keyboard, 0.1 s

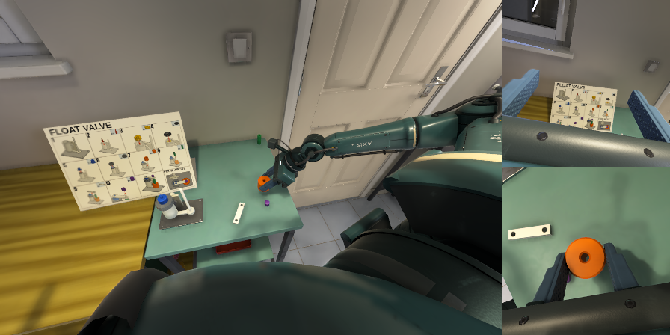R 47 469 392, -58 81 10, 16 0 99, 44. L -435 -29 -38, -13 7 99, 99 1 13, 110. Base. Head -30 45. Camera 536, 0 71 70, 100 0 0

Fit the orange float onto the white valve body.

R> a17 r13 s6 q1 x4
